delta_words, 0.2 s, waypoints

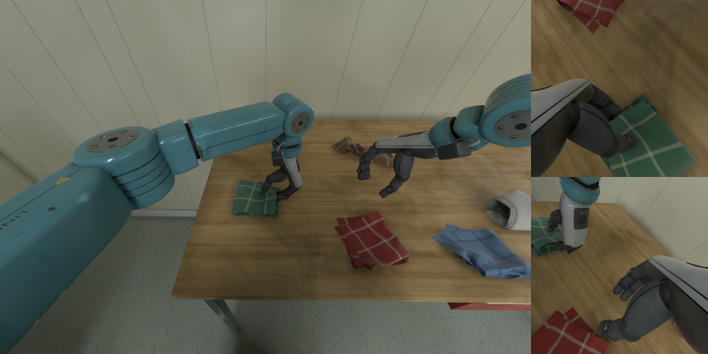R 239 305 288, -14 98 -14, -34 9 94, 44, tips 15 17 124, 21 76 126, 5 76 125. L 10 394 329, -62 78 -3, -78 -62 -3, 18, tips 16 -29 125, 21 -62 125, 4 -63 125. Base. Head 0 45. Camera 1228, 0 71 71, 100 0 0

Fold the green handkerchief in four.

R open 1t500500500i499500500m500501500 L up 2 tipright 1 open 5t499502500i500496500m500497501
